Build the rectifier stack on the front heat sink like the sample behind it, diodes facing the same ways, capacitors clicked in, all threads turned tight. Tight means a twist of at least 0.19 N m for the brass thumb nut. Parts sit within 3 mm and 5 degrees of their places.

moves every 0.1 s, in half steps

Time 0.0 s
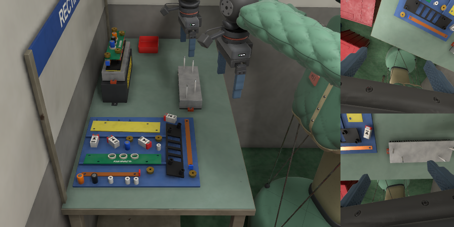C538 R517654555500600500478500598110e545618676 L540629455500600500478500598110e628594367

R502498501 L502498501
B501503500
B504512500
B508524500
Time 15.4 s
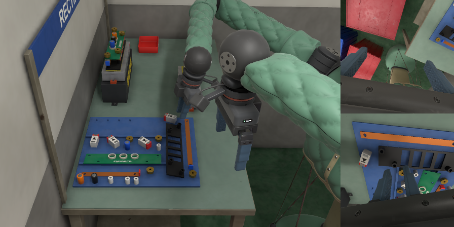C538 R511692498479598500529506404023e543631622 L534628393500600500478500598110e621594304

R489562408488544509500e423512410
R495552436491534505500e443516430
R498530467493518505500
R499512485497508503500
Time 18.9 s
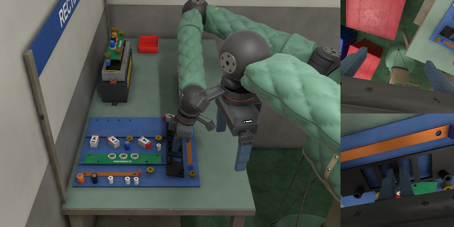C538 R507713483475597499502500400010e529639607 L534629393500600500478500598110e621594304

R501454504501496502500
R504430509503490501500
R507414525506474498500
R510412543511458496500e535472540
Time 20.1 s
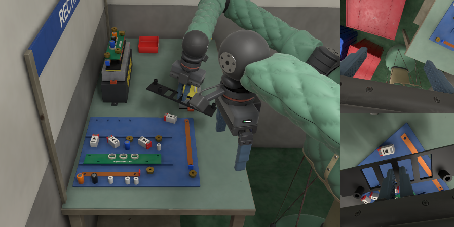C538 R513685520484599499593515466010e561637640 L534629393500600500478500598110e621594304

R516496588513422495500
R516496588512420493500
R516498586511418494500
R516498586511420494500
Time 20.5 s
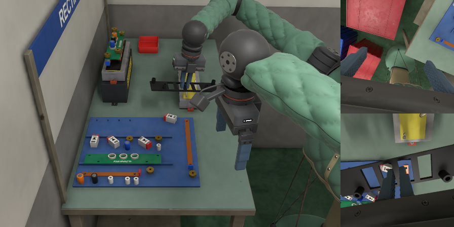C538 R515685537488599499598512517010e578645652 L534628394500600500478500598110e621594304

R518496585509420495500
R518496585509420495500
R516496588509418495500
R516496586507420495500
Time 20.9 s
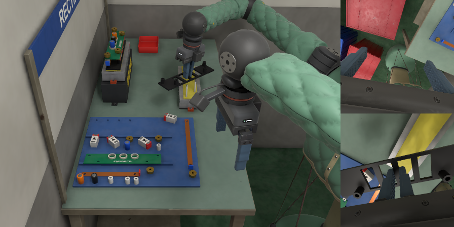C538 R519685558493600499567505574010e594652660 L534628394500600500478500598110e621594304

R516496586506418493500
R516498582504422494500
R514504572504430494500
R511510558503442497500
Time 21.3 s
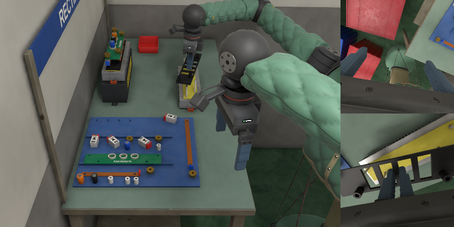C538 R522686575498600499517501599010e608658664 L534629394500600500478500598110e621594304

R506514534501462497500
R506514515502480499500
R503506503502492499500
hold
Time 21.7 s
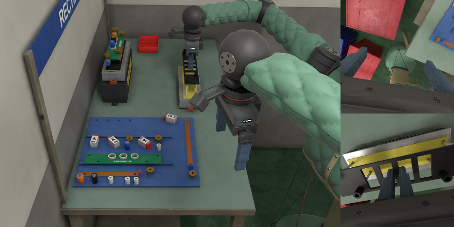C538 R523689580499600500498500600010e613660665 L534629393500600500478500598110e621594304

hold
hold
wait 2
R502496495
hold
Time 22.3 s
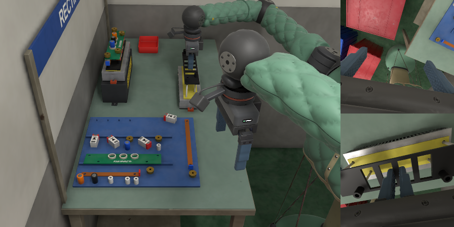C538 R523689580499600500498500600010e612660665 L534629394500600500478500598110e621594304

hold
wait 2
R503500501
R503504501
R502508499
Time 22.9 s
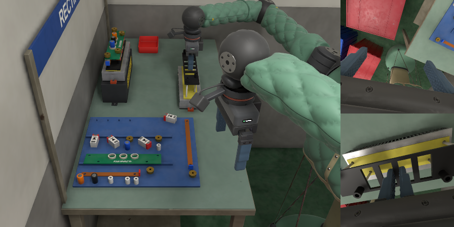C538 R523689580499600500498500600010e613660665 L534629393500600500478500598110e621594304

R502508499e493506498 Le491500504
R502510499
R502506499
R504506499
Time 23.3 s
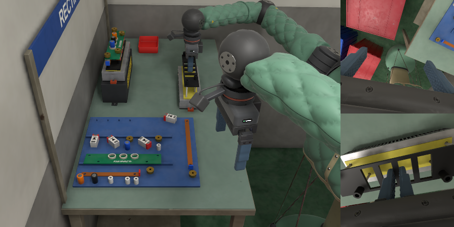C538 R522692580499600500498500600010e613661665 L534629394500600500478500598110e621594304

hold
hold
hold
R501500497
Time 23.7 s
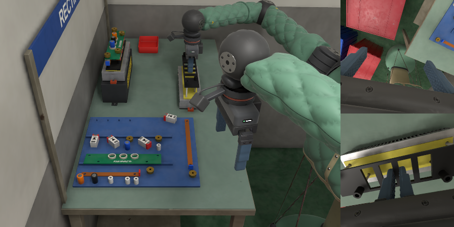C538 R523693580499600500498500600010e613661665 L534629393500600500478500598110e621594304

R502504499
R502514499
R504524499
R503530497
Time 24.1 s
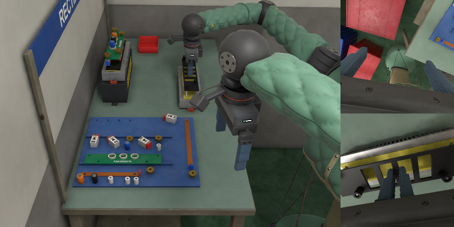C538 R523697580500600500498500600010e614661665 L534629394500600500478500598110e621594304

R502530499
R502530499
R502528499
R502520499
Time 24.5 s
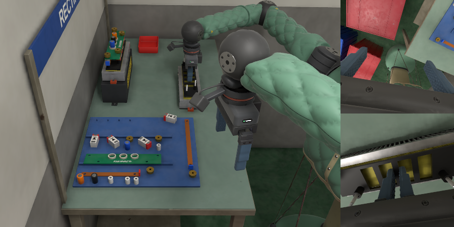C538 R522704580500600500498500600010e615662665 L534629393500600500478500598110e621594304

R502510499
hold
hold
R502498499500500500510
R502498499500500500506
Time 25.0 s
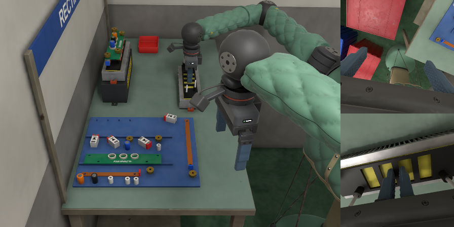C538 R522705580499600500498500600010e615662665 L534629393500600500478500598110e621594304

hold
hold
R503496497
R503486497
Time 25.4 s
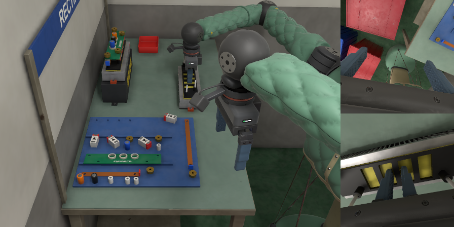C538 R523705580500600500498500600016e615662665 L534629394500600500478500598110e621594304

R501478497
R499472496
R494474489
R477482472
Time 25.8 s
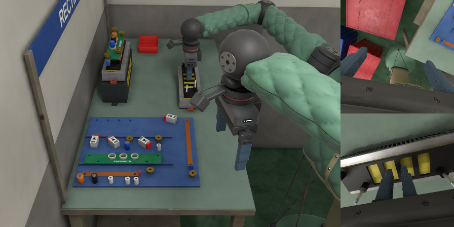C538 R522701579499600500498500600016e613661665 L534629393500600500478500598110e621594304

R458492452500502500500
R438496432
R424496418
R420496413500502500500e374454450
